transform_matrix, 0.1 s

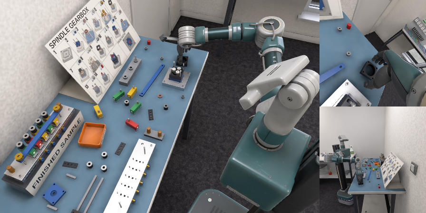R 572 -407 52, -1 1 -100, 52 -85 -1, 75, tips 15 2 124, 21 92 126, 4 91 126, -13 92 122, -28 92 108. Base. Camera 86 461 915, 35 -50 -79, -81 -58 0
matrix: 0.854 0.521 -0.006 0.572 0.521 -0.854 0.013 -0.407 0.002 -0.014 -1.000 0.052; gripper: 0.075; thumb: 0.015 0.002 0.124; index: 0.021 0.092 0.126; middle: 0.004 0.091 0.126; ring: -0.013 0.092 0.122; little: -0.028 0.092 0.108
base: 0.000 0.000 0.000

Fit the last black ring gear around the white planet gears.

matrix: 0.863 0.506 -0.006 0.572 0.506 -0.863 0.014 -0.411 0.001 -0.015 -1.000 0.051; middle: 0.004 0.092 0.126; little: -0.028 0.094 0.108
